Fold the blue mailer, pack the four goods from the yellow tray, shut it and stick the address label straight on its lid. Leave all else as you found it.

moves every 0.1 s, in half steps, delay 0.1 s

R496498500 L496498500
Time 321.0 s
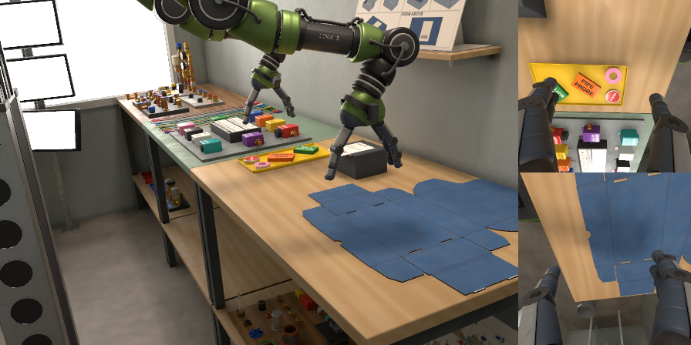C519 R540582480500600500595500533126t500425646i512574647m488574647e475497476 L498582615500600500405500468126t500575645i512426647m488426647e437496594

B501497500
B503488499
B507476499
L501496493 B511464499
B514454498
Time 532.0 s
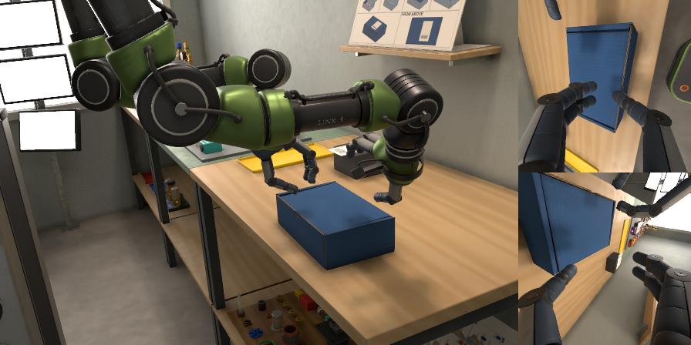C519 R539581469475550583468415542080t500451646i512548646m488548647e465526406 L508586483548587508417548472018t500517644i512482646m488482646e411532501

R488498533483498516500 L463452636503492475500
R492498516490498508500 L486466635505492474500
L510482636507492475500
L533494640509492475500
L547502641509492475500
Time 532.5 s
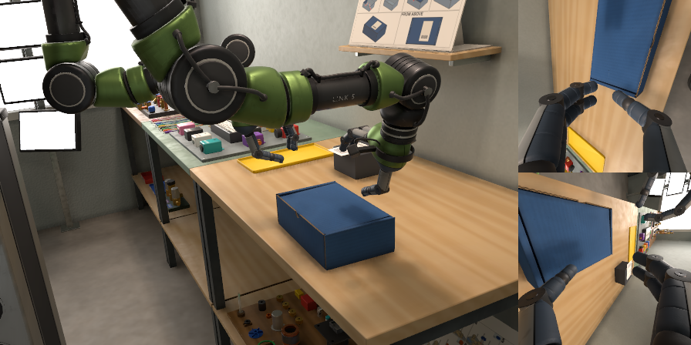C519 R537581476467557575477418552080t500451646i512548646m488548647e472523412 L503578510561578510428561468021t500520645i512482647m488482647e396532502

L552506643511492474500
L554508642512492476500
L554506642514492477500
R497498499 L554506642517490478500
L554506642520490479500
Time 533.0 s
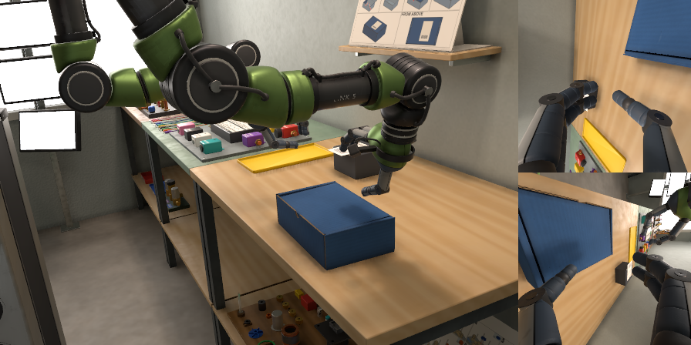C519 R537581476467558575477418553080t500451646i512548646m488548647e472523412 L514579538573566518440574469021t500520645i512482647m488482647e402532503

L555508640520492481500
L555508640521492483500
L553506636522492485500
L544504614518492486500
L533502586515494489500
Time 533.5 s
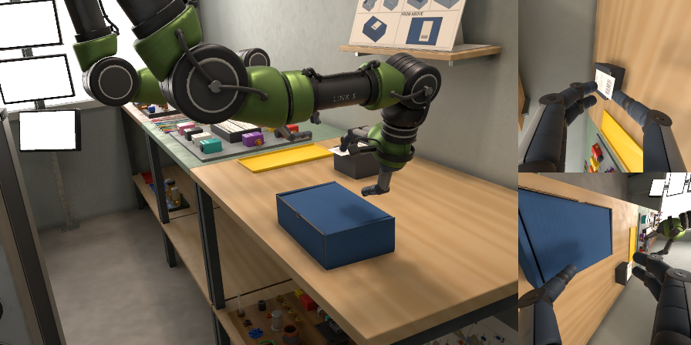C519 R537581476467557575477418553080t500451646i512548646m488548647e472523412 L525580565579553529452584476021t500520645i512482647m488482647e414531509

L523502556510496494500
L514500533
L507500517
hold
L501498502502500499500
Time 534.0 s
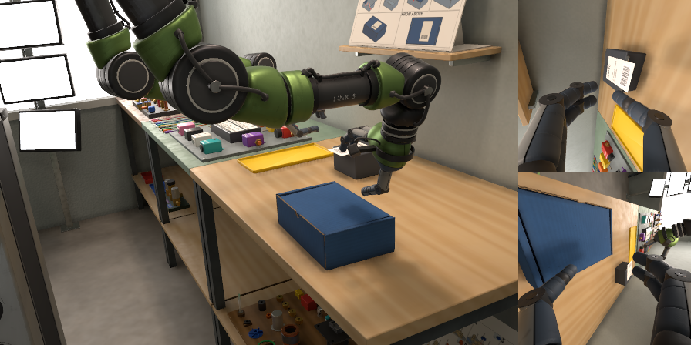C519 R537581476467558575477418553080t500451646i512548646m488548647e472523412 L530580578581547535457588481021t500520645i512482647m488482647e420530514

hold
L499498498
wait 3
L498498496
R498500496
L498496496
hold
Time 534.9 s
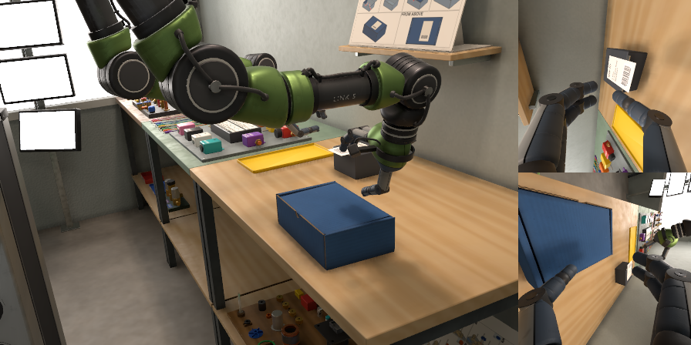C519 R537581476467557575477418553080t500451646i512548646m488548647e472523412 L530580578581547535457588481021t500520645i512482647m488482647e420530514

R499498498
hold
hold
L497522499503500492500
L496548500507500484500
L496586502511502474500
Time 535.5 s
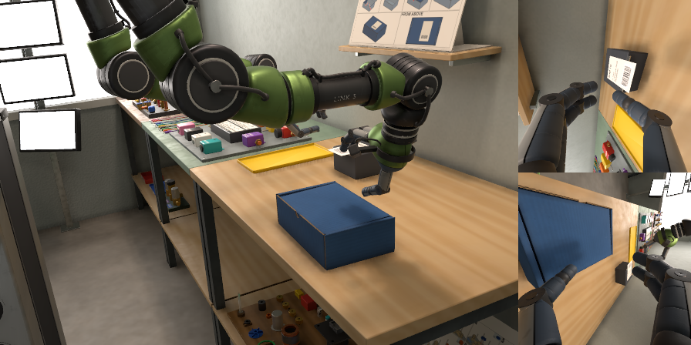C519 R537581476467557575477418553080t500451646i512548646m488548647e472523412 L530581578582545535458589482021t500520645i512482647m488482647e420530514

L499608503515502468500
L509612507514502466500
L521600513513500469500
L534574519511500478500
L541550522
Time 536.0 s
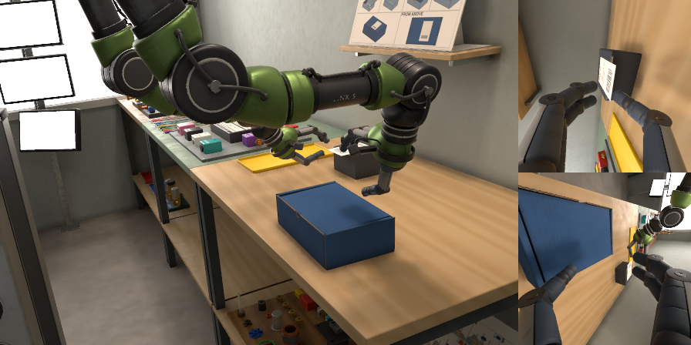C519 R537581476467558575477418553080t500451646i512548646m488548647e472523412 L533600579590525537477597490021t500520645i512482647m488482647e422529516

L543526521504500494500
L542510517
L537500515
L528496510
L518496506
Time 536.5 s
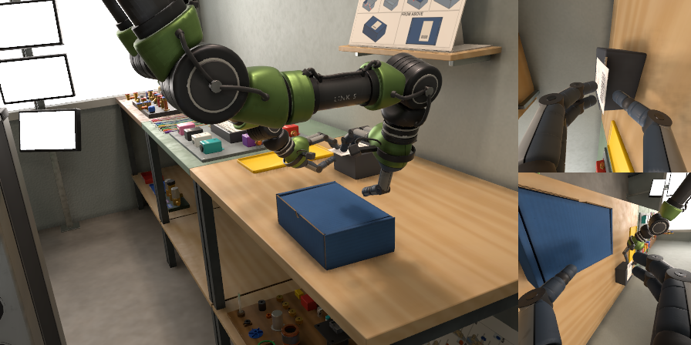C519 R537581476467558575477418553080t500451646i512548646m488548647e472523412 L542605583590520538481598492021t500520645i512482647m488482647e438522526

L508498503
hold
hold
hold
hold
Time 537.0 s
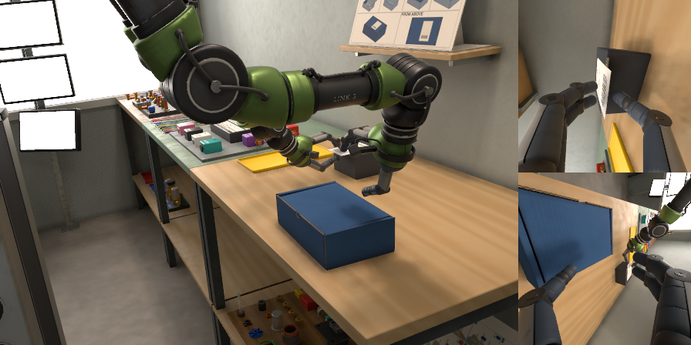C519 R537581476467557575477418553080t500451646i512548646m488548647e472523412 L543605584590520538481598492021t500520645i512482647m488482647e441520528

Lt500496500i500505500m500505500
hold
Lt500496500i500505500m500505500
Lt500496500i500505500m500505500
Lt500496500i500505500m500505500
Lt500496500i500505500m500505500
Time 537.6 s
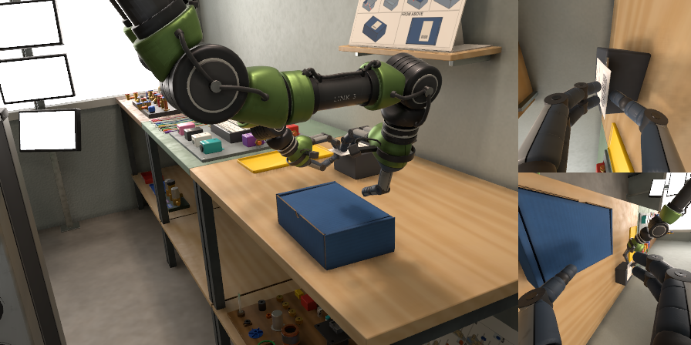C519 R537581476467557575477418553080t500451646i512548646m488548647e472523412 L543605584590520538481598492009t500514645i512488647m488488647e441520528

Lt500496500i500505500m500505500
Lt500496500i500505500m500505500
Lt500496500i500505500m500505500
Lt500496501
Lt500495500i500501499m500501499
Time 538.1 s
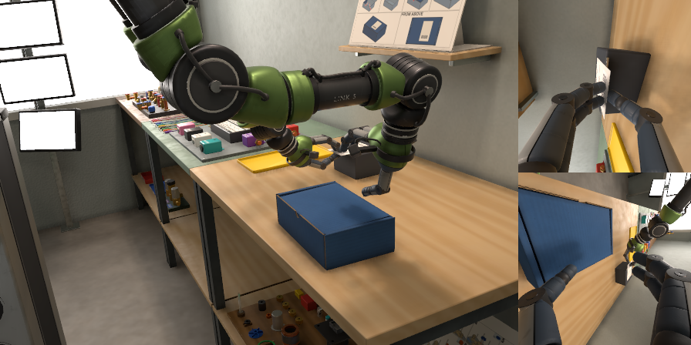C519 R537581476467557575477418553080t500451646i512548646m488548647e472523412 L543606584590520538481598492000t500510646i512493647m488493647e441520528

Lt500496498i500505498m500505498
Lt500489493i500512494m500512494
L499496498t500482489i500518491m500518491
Lt500480488i500518490m500518490
Li500518491m500517491
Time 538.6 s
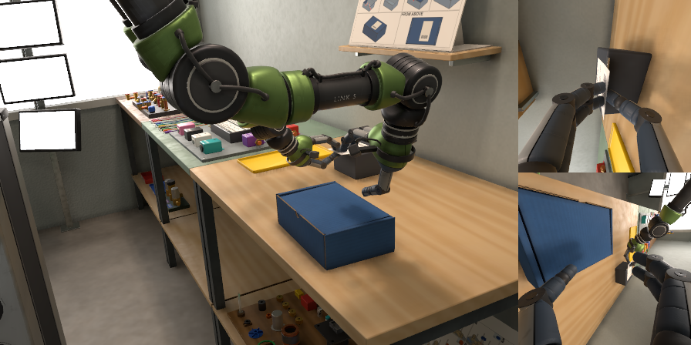C519 R537581476467557575477418553080t500451646i512548646m488548647e472523412 L543605584590520538481598492000t500508644i512495646m488495646e441520528

Li500517492
Lt500482490
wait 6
L497494497
L497488497
L497484497
L495482498
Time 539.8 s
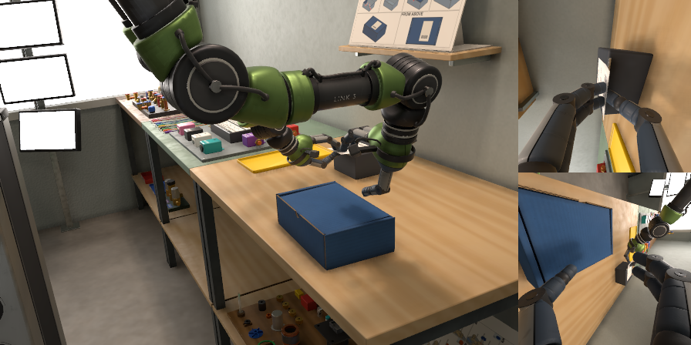C519 R537581476467557575477418553080t500451646i512548646m488548647e472523412 L543605584590520538481598492000t500507644i512495646m488495646e440521527

L494484496
hold
hold
hold
hold
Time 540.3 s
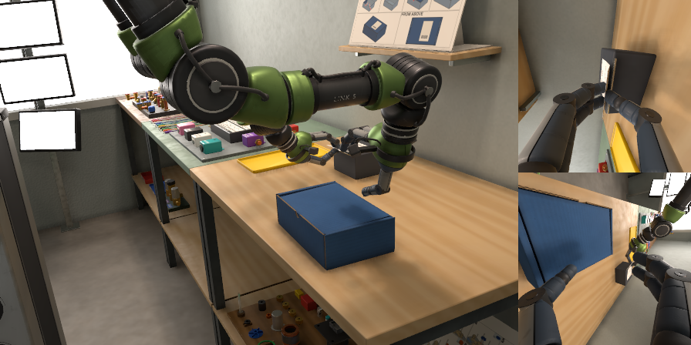C519 R537581476467557575477418553080t500451646i512548646m488548647e472523412 L543602584590521538481598492000t500507644i512496646m488495646e437523525

hold
hold
hold
L500496500
hold
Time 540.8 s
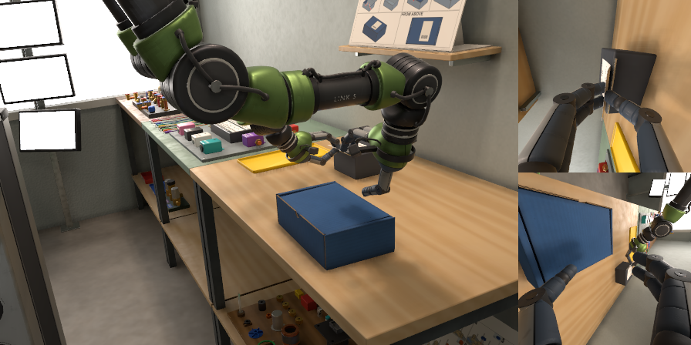C519 R537581476467557575477418553080t500451646i512548646m488548647e472523412 L543602584590520538481598492000t500507644i512496646m488495646e437523525

L500496500t500483491i500517491
hold
hold
L497492499
L495486498
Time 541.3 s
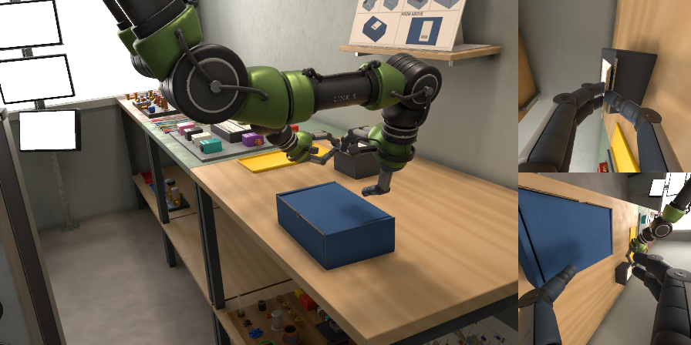C519 R537581476467557575477418553080t500451646i512548646m488548647e472523412 L543602584590521538481598492000t500507644i512496646m488495646e437523525

L490476496
L484470493
L481462490
L478458489
L478456489
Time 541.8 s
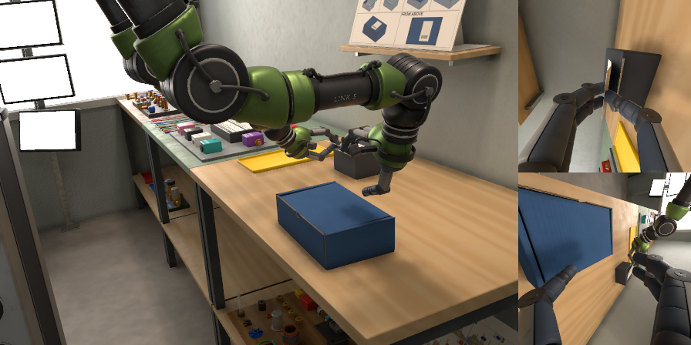C519 R537581476467557575477418553080t500451646i512548646m488548647e472523412 L541598583590521538481598492000t500507644i512496646m488495646e432525522

L477456490
L479462491
L484470492
L489480494
hold
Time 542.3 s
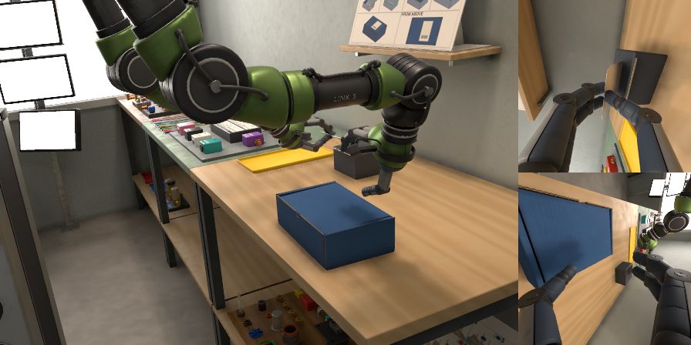C519 R537581476467557575477418553080t500451646i512548646m488548647e472523412 L538591582590521538481598492000t500507644i512496646m488495646e424529517

hold
L497496499
hold
hold
L492486497t500484492i500518490m500517492
L485474491
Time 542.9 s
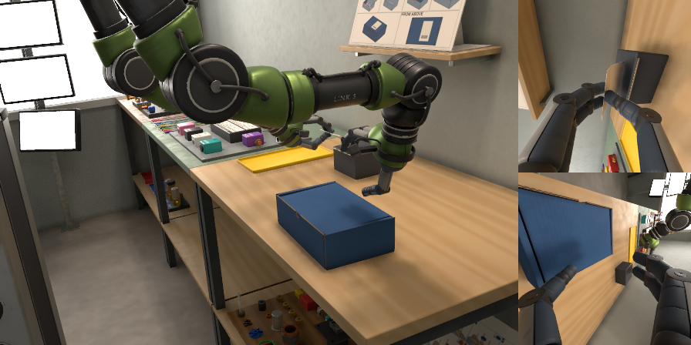C519 R537581476467557575477418553080t500451646i512548646m488548647e472523412 L537590581590520538481598492000t500507644i512496646m488495646e423529516

L476460479498500501500
L470452465499502503500
L471458440497504503500
L474470416494504507500
L477484397495506509500
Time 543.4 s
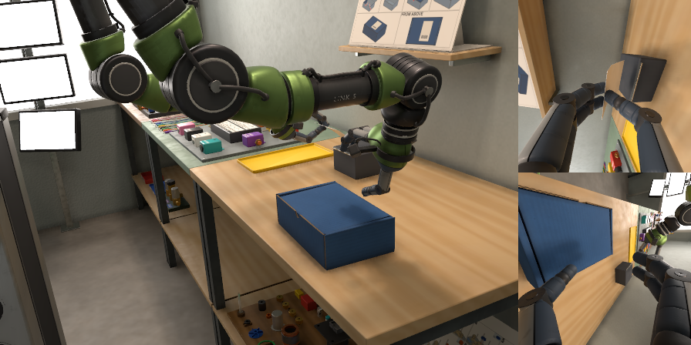C519 R537581476467557575477418553080t500451646i512548646m488548647e472523412 L533583575590522537479597491000t500507644i512496646m488496646e416531512

L482490386495506509500
L481492385495506509500
L482494382497506508500
L480494383499506507500
L482494382
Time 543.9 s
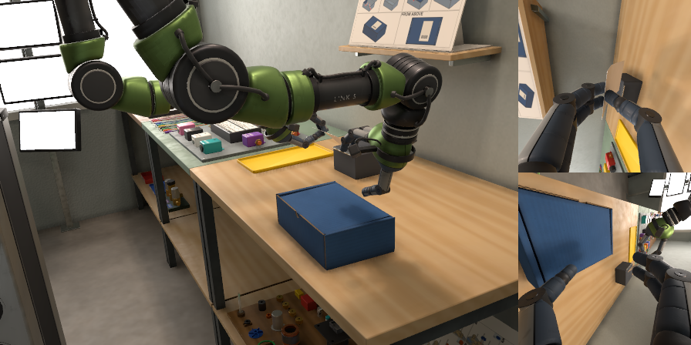C519 R537581476467557575477418552080t500451646i512548646m488548647e472523412 L529581554590529533473596489000t500507644i512496646m488496646e406532504

L480494383502504504500
L482494382
L480494383503502501500
L482494382504502498500
L480494383504502494500
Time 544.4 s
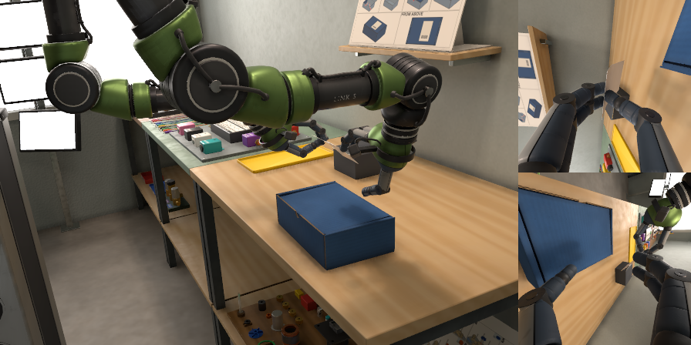C519 R537581476467557575477418552080t500451646i512548646m488548647e472523412 L525580531590531532471595490000t500507644i512496646m488496646e397532502

L482494382503500492500
L480494383503500490500
L482494382502500488500
L480496383504502488500
L480496383502502488500
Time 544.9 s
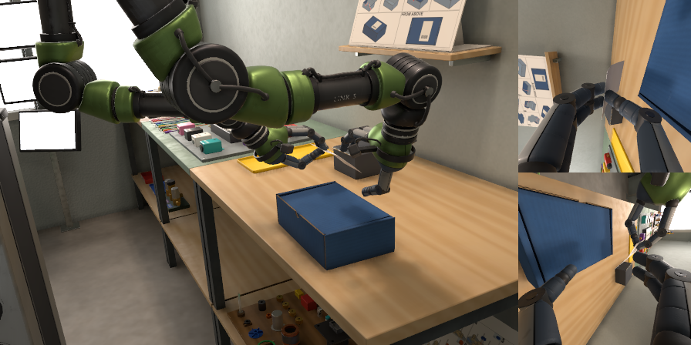C519 R537581476467557575477418552080t500451646i512548646m488548647e472523412 L522579508591525532476597492000t500507644i512496646m488496646e391532504

L480496383m500517490
L481494385500500494500
L484496403
L488496427
L492496454
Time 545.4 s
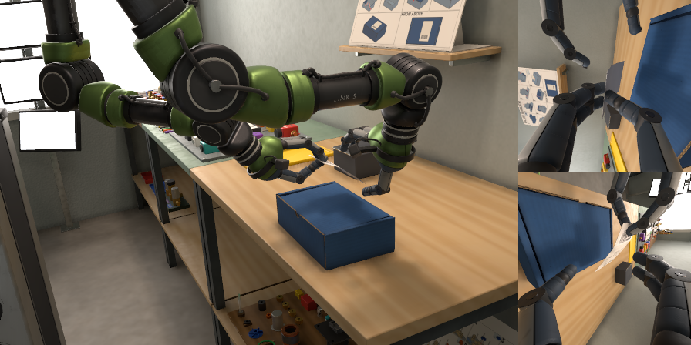C519 R537581476467557575477418553080t500451646i512548646m488548647e472523412 L518579487592521533481598493000t500507644i512496646m488496646e394532507

L494498470
hold
L497500493
hold
hold
hold
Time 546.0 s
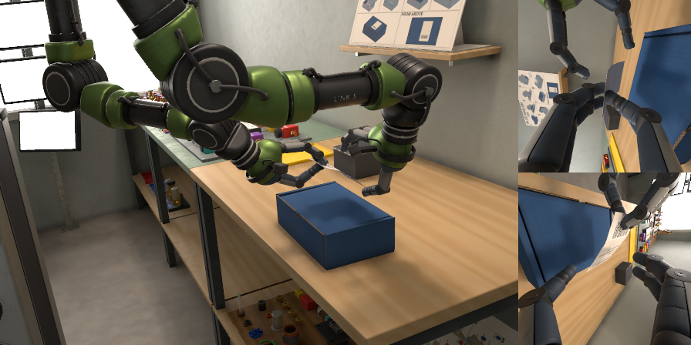C519 R537581476467557575477418552080t500451646i512548646m488548647e472523412 L518579482592521532481598493000t500507644i512496646m488496646e396532506

hold
hold
L498500501
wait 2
L498506501
L498512501
L501522502500502500500
L503528501t500485493i500519490
L503534501
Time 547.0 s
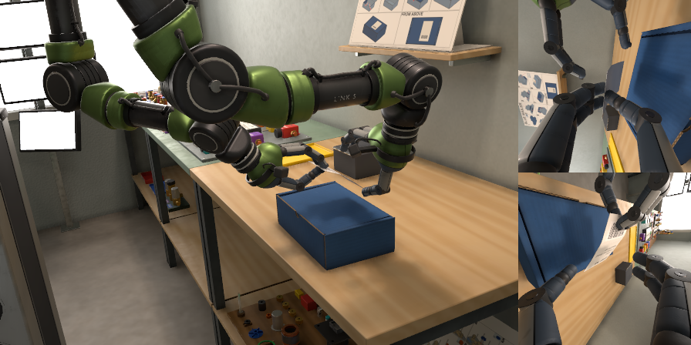C519 R537581476467557575477418552080t500451646i512548646m488548647e472523412 L518581482593521532481598493000t500507644i512496646m488496646e396532506

L503536501500502500500
L500534500
L500530500
R496500502 L497526499
R494500507 L496520500499500503500
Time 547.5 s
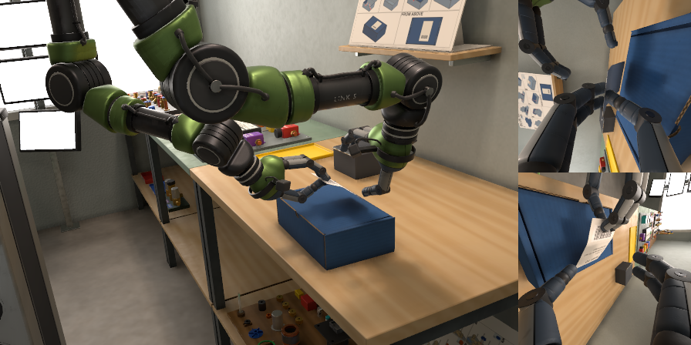C519 R537581476467557575477418552080t500451646i512548646m488548647e472523412 L519587482593521531481598493000t500508644i512496646m488496646e398532505

R488504524 L493516499497500508500
R483510542 L490514497495500515500
R478514557 L488514498494500522500
R476516564 L488516496492500527500
R475516566 L490518497489500531500
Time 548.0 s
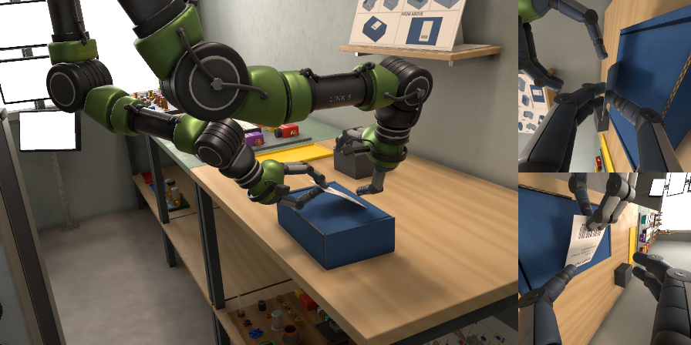C519 R535583482467557575477418552080t500451646i512548646m488548647e472522414 L518591482591529531473596491000t500508644i512496646m488496646e398532505

R476518562 L492518497488500533500
R480522547 L497520497488500535500
R485528528 L498518496488500533500
R493530514 L501518497489500532500
R497532503 L502516499490500528500
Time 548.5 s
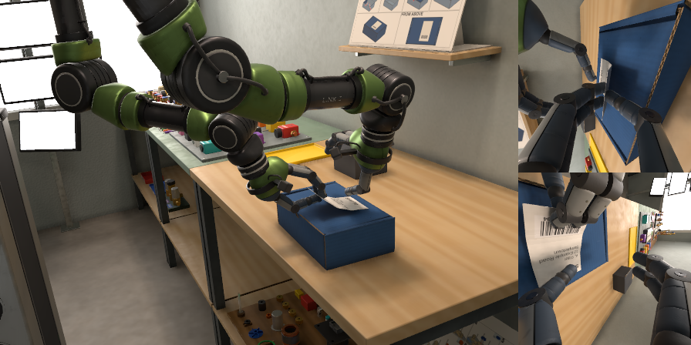C519 R532588492467557575477418552080t500451646i512548646m488548647e473521419 L516596481581552527451585483000t500508644i512496646m488496646e403532503

R498528501 L503512501492500523500
R497524499 L501510502494500518500
R497518499
R497512499
R497506499500500500500 L497500499499500503500
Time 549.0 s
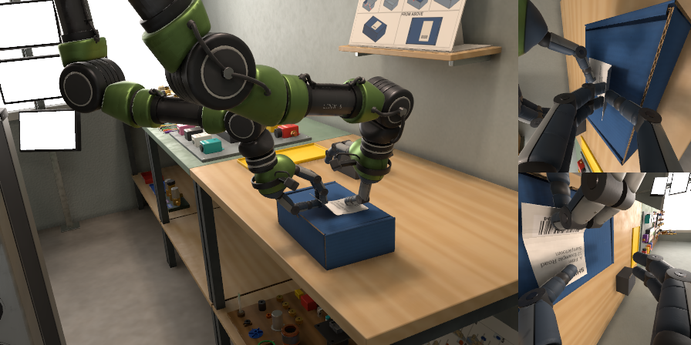C519 R532593493467557575477418552079t500452646i512548646m488548647e474520419 L517598482574562525441579480000t500508644i512496646m488496646e406532501

L497500499
Rt500498500
hold
Rt500497500
Rt500496500
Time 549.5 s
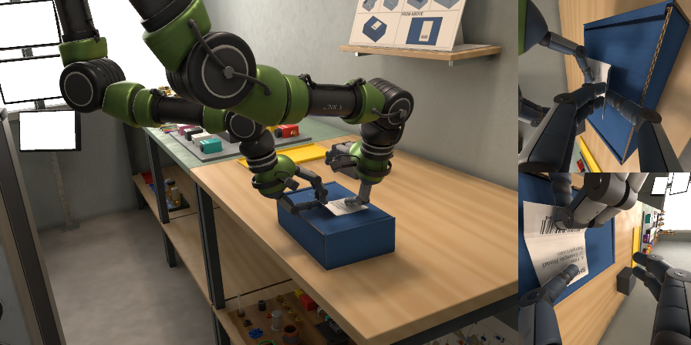C519 R532593493467558575477418553078t500453646i512548646m488548647e474520420 L517599482574562525441578480000t500508644i512496646m488496646e407532501

Lt500488494i500514492m500513493
Rt500495500 Lt500496499i500505498m500505498
Lt500501500i500499500m500499500
Lt500502500i500498500m500498500
Rt500494499 Lt500503500i500497500m500497500
Lt500504500i500496500m500496500
Lt500509500i500490500m500491500
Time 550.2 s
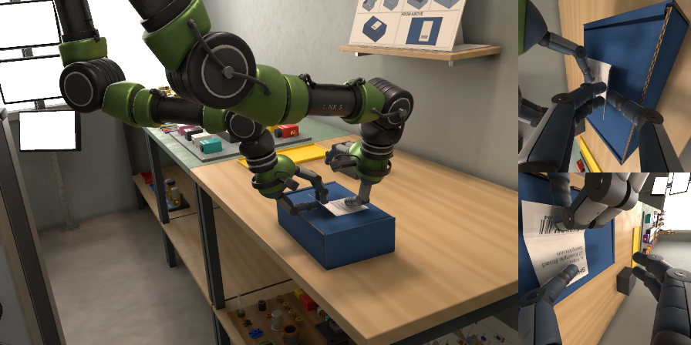C519 R532593493467558575477418553078t500453645i512548646m488548647e474520420 L517599482574562525441578480000t500510644i512494646m488493646e407532501

Rt500494500 Lt500510501
Rt500494500 Lt500510501m500493500
Rt500493500 Lt500508501
hold
L500498500
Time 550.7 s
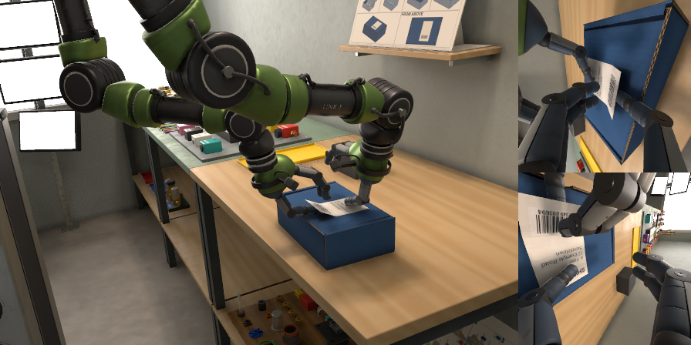C519 R532593493467557575477418552079t500452645i512548646m488548647e474520420 L517599482574562525441578480022t500523645i512484646m488484646e407532501

Rt500493500 L500496500t500500501
L500494500t500499500
L498494501t500498500
Rt500492500 L497494499t500497500
L493494499t500497500
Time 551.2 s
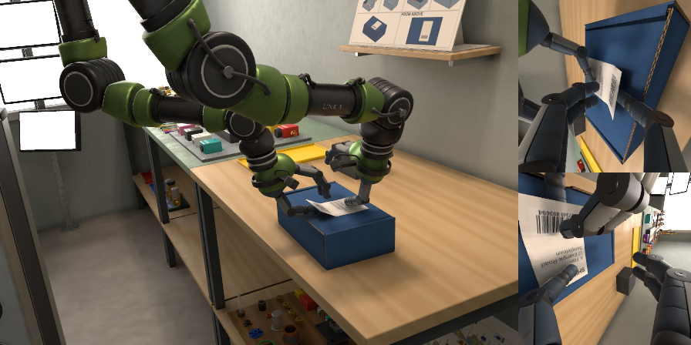C519 R532593493467557575477418552079t500452645i512548646m488548647e474520420 L517598482574562525441578480022t500523646i512484646m488484646e407532501

L480492493t500497500
L465490488t500497499
L448486484t500496499
R497502499t500491499 L438480486
R497496499 L428464504
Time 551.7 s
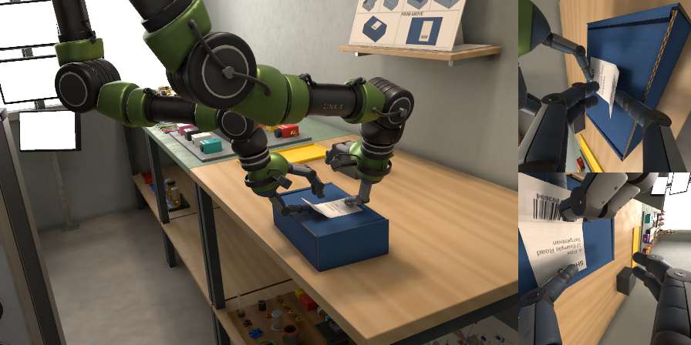C519 R532593493467558575477418553078t500453646i512548646m488548647e474520420 L512597480574562525441578480020t500521646i512484646m488484646e404532502

R495488498t500490499 L420448526t500496498
R482482494 L419438557t500496498
R468480489 L422438579
R457488485 L431442600
R457498485t500503500 L433448612
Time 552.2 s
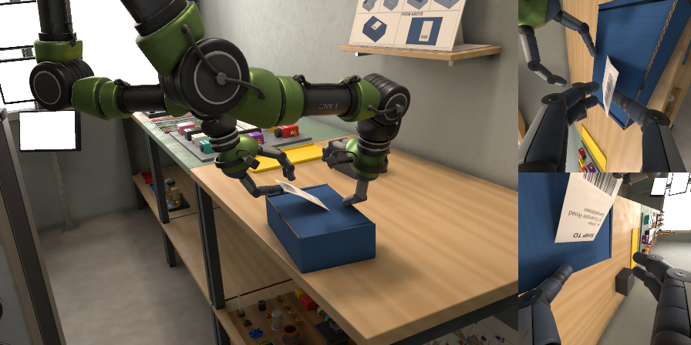C519 R529590492467558575477418553087t500443645i512548646m488548647e472522418 L498587488574563524441578480016t500517644i512484646m488484646e389531508

R467508488t500507500 L439454620t500501500
R479514491 L443458619t500501501
R490516496t500505500 L454466599t500502501
R495516498 L466474575
L477482548
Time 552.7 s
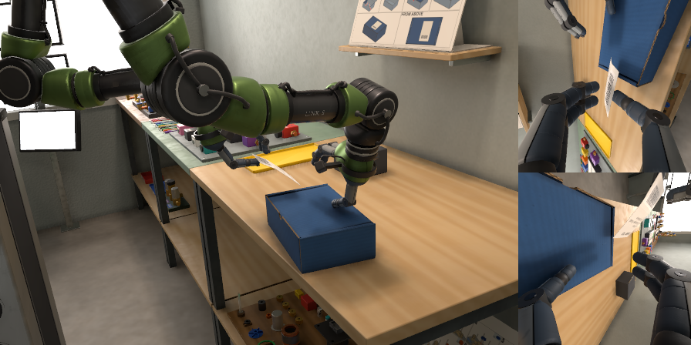C519 R524592490467557575477418552081t500450645i512548646m488548647e466524415 L487579510574563524441578480017t500518645i512484646m488484646e371527505

L484488530t500501500
R497494499t500499501
R497488499
Rt500498501 Lt500501501
R497490499
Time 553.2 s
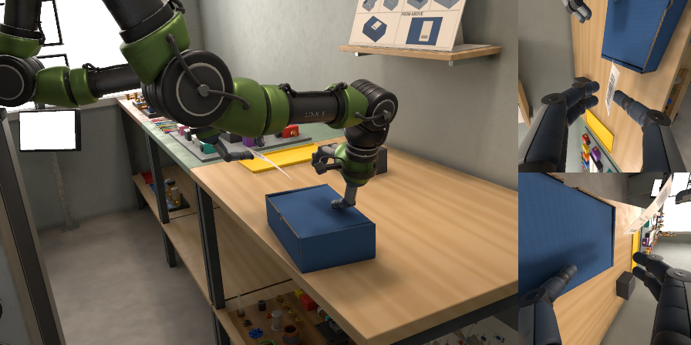C519 R524592490467557575477418553080t500451646i512548646m488548647e466524415 L485577516574562525441578480018t500519645i512484646m488484646e368526501

hold
hold
Rt500501499
hold
R497498499 Lt500499499
R485490495
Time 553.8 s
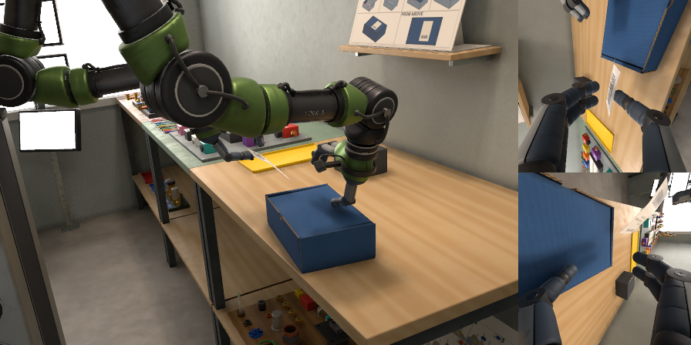C519 R524591490467557575477418552079t500451645i512548646m488548647e466525415 L485577516574562525441578480019t500520646i512484646m488484646e368526501

R472482490
R456482483
R449492482 L497498499
R455506484
R468518489
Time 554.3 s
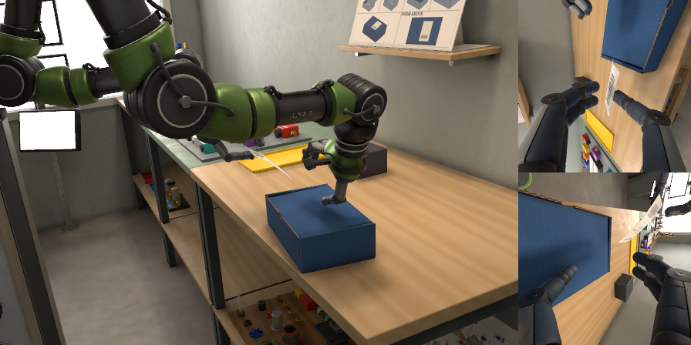C519 R518589488467558575477418553079t500451645i512548646m488548647e460527412 L485577516574562525441578480018t500519645i512484646m488484646e368526501

R482522494
R492522497
R497516499
hold
R499498498
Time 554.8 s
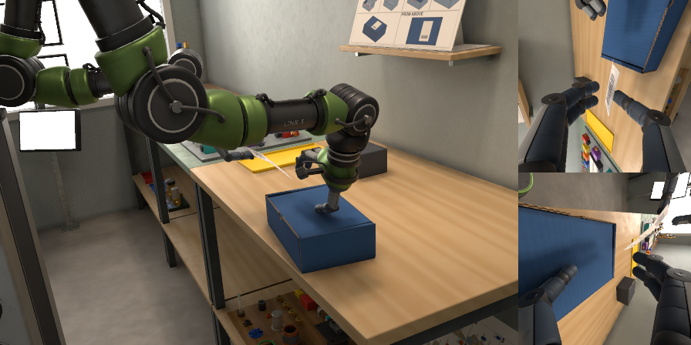C519 R515593487466557575477418552079t500452645i512548646m488548647e457528411 L485577516574562525441578480018t500519645i512484646m488484646e368526501

R498490496
R501476493t500498501
R506460482
R518440460
R529424434
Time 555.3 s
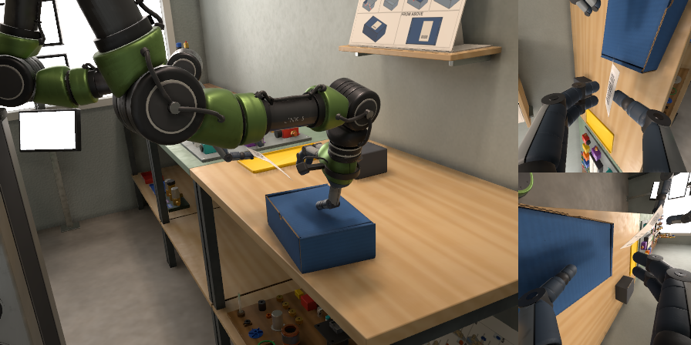C519 R516590486467557575477418553080t500450646i512548646m488548647e457528410 L485577516574562525441578480018t500519645i512484646m488484646e368526501

R544422406
R552428390
R560440378
R562448377
R553460396 Lt500501501
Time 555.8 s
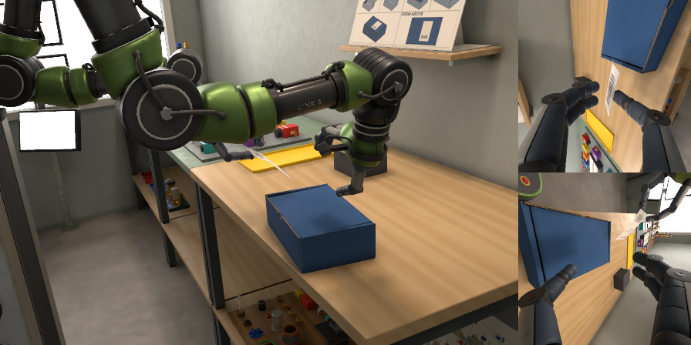C519 R525576467467557575477418552080t500450646i512548646m488548647e457529406 L485577516574562525441578480018t500519645i512484646m488484646e368526501

R539470421
R524482449
R515488468
R506492482
hold
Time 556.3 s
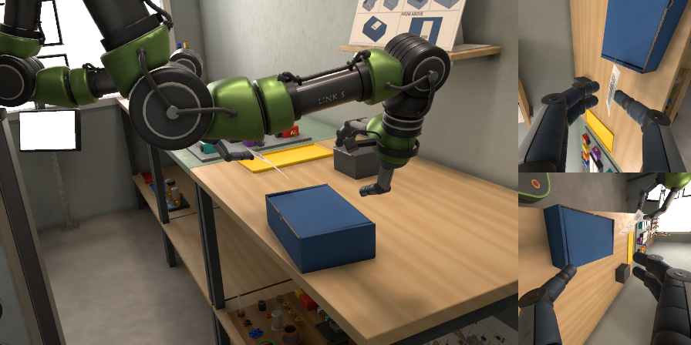C519 R532571454467557575477418552080t500450646i512548646m488548647e462528403 L485577516574562525441578480019t500520646i512484646m488484646e368526501

Lt500499499
hold
hold
hold
hold
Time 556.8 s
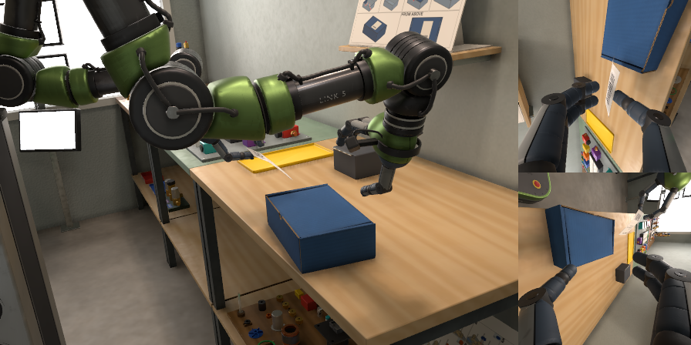C519 R532571453467557575477418552080t500450646i512548646m488548647e462528403 L485577516574562525441578480018t500519645i512484646m488484646e368526501

hold
R497506510500502500500 L507498491
R496514523500504500500 L519498477
R493526542500506500500 L535496460
R493534557500508500500 L547496446
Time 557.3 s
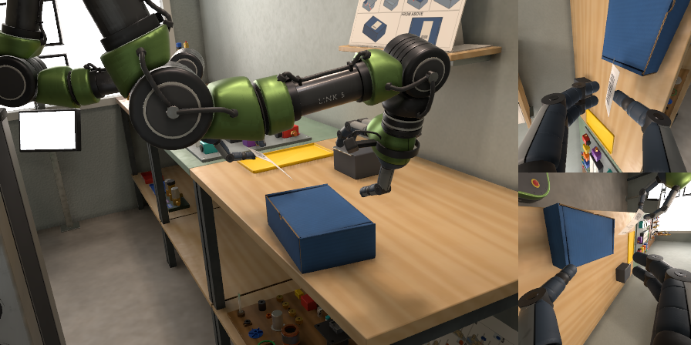C519 R532572455467557575477418553080t500450646i512548646m488548647e462528403 L487577514574562525441578480018t500519645i512484646m488484646e369526502

R491542567500510500500 L556496436
R491542568500512500500 L556498432
R491536558500510500500 L556500430
R493526542500508500500 L554500426497502499500
R494516528 L554502426
